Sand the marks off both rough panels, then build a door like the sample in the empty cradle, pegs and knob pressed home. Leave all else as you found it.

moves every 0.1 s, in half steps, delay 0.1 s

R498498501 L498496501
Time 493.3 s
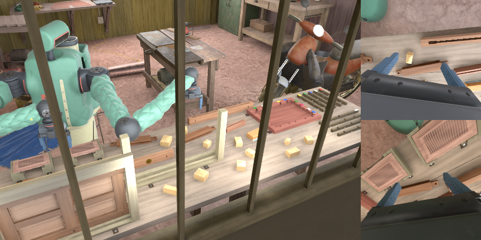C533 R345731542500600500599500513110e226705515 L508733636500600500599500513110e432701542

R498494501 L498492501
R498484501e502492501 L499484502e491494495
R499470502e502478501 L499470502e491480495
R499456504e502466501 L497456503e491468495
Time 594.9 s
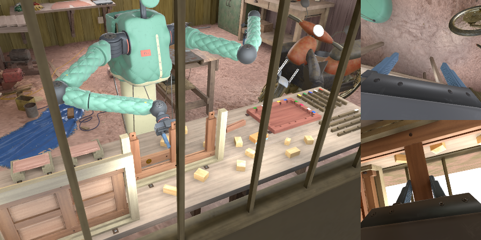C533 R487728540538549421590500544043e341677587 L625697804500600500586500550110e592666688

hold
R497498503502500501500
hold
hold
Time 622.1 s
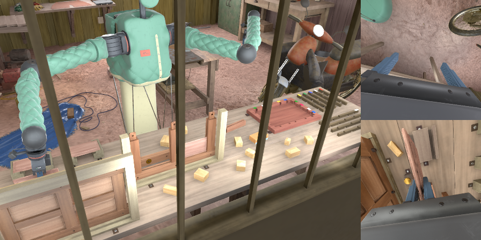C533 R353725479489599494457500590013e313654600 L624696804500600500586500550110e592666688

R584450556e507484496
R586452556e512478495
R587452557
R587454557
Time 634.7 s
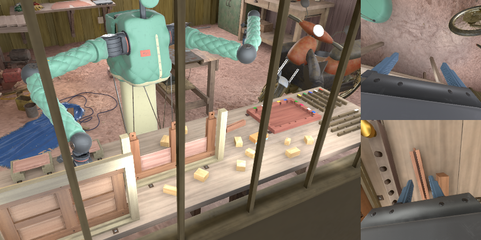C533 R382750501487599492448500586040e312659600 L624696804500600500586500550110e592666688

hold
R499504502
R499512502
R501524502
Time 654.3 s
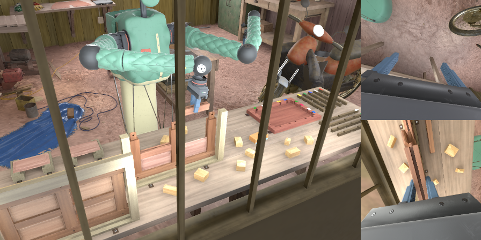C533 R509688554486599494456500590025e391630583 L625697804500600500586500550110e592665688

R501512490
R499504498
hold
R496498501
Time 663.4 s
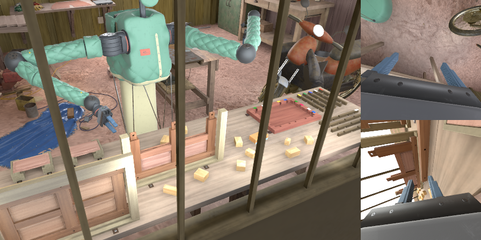C533 R406733584567534434473594521037e259667662 L624696804500600500586500550110e591666687

R435508502480524482500e495498515
R437508500480526482500e502488494
R437510502482526484500e508482479
R433512501483524487500e508474471
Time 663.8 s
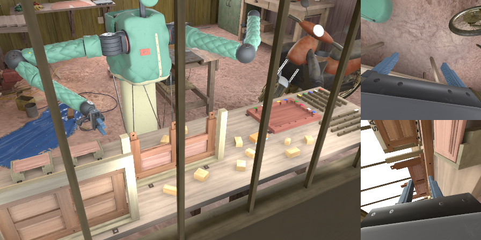C533 R391736584556515419491599511037e257668670 L624696804500600500586500551110e591666687

R425516499484520489500e507474477
R421522498488514492500e502482494
R419528493493508496500e496490513
R423536484498504499500
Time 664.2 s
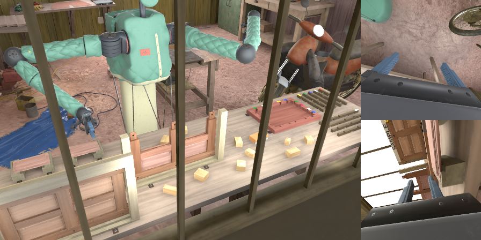C533 R375741584545501411500600501037e257662668 L624696804500600500586500550110e591666687

R433540478
R456532479e507496477
R480520484e510496465
R492510491e509500476
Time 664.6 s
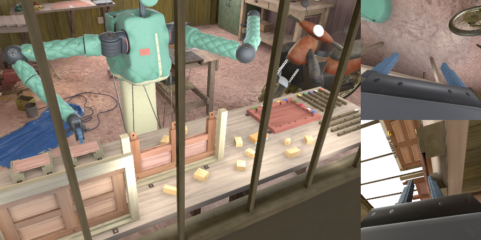C533 R361749579543500410500600500037e257661670 L624696804500600500586500551110e591666687

Re503502488
hold
hold
hold
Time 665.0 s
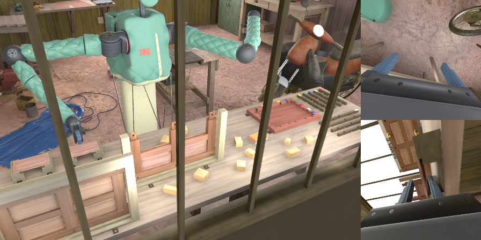C533 R359751578543500410500600500037e257660668 L624696804500600500586500550110e591666687

hold
R504496501
hold
hold
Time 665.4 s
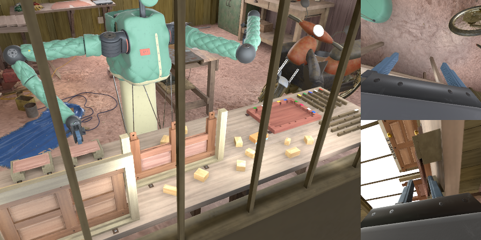C533 R360751578543501410500600501037e257660668 L624696804500600500586500550110e591666687

R501498502
R504500495
R508504486e513504464
R514506475e519504449
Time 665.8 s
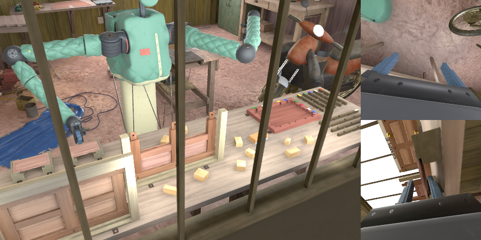C533 R360751577543500410500600501037e258660667 L624696804500600500586500550110e591666687

R518506466
R520502462
R518496466
R515494477
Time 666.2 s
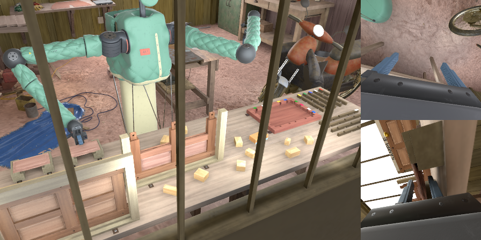C533 R364753569543500410500600501037e261661658 L624696803500600500586500550110e591666687

R508496486
R504496495
hold
R499496502498500499463
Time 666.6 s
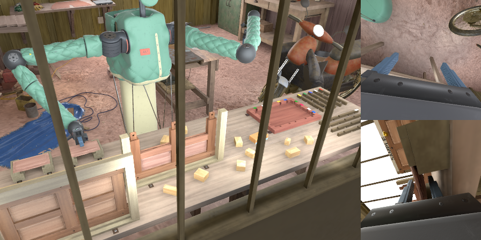C533 R366753566543501410500600501037e263662655 L624696804500600500586500550110e591665687

hold
hold
R501496502
hold
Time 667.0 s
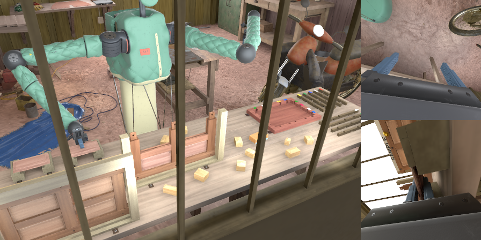C533 R366753566543500410500600500013e263662655 L624696804500600500586500550110e591666687

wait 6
R501494504
hold
R499496502
hold
R501494502
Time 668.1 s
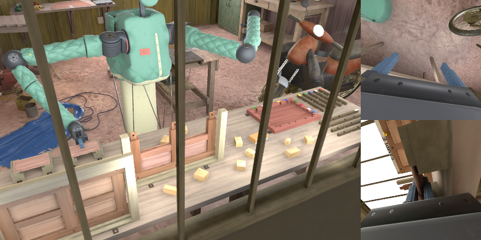C533 R366752566543500410500600500013e263662655 L624696804500600500586500550110e591666687

R501486502
R501474502
R511456505503500503500
R524442509509500505500
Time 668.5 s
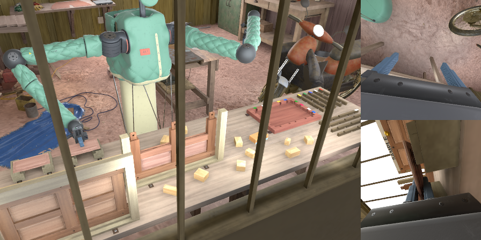C533 R366749566543500410500600500013e262662657 L624696804500600500586500550110e591666687

R547436512515500506500
R565434513520500510500
R580438513524500511500
R585440515526500512500
